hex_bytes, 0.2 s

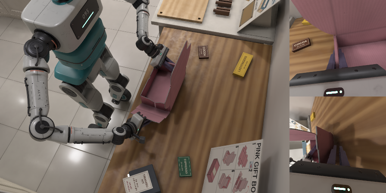R -73 1100 492, 54 61 58, -41 79 -45, 12. L 75 1109 763, 70 64 -31, -40 -2 -92, 9. Base. Camera 1133, -9 87 48, 99 10 0

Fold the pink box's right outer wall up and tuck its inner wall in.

7D174581583C8037FAE6F800800800800800800FFF800800800
